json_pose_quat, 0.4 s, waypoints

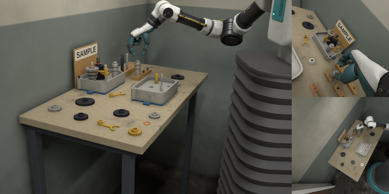R 498 -448 930, 2 0 -100, 100 9 2, 28, tips 15 25 124, 24 68 125, 7 68 125, -10 40 66, -22 39 60. Base. Camera 462 963 1261, 0 -93 -36, -100 -1 4
{"arm": {"position": [0.498, -0.448, 0.930], "rotation": [0.006, 0.675, 0.738, 0.007], "gripper": 0.028, "thumb": [0.015, 0.025, 0.124], "index": [0.024, 0.068, 0.125], "middle": [0.007, 0.068, 0.125], "ring": [-0.010, 0.040, 0.066], "little": [-0.022, 0.039, 0.060]}, "base": [0.000, 0.000, 0.000]}

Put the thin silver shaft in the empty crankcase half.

{"arm": {"position": [0.550, -0.533, 0.938], "rotation": [0.001, 0.604, 0.797, 0.000], "thumb": [0.015, 0.026, 0.124], "little": [-0.021, 0.039, 0.059]}}
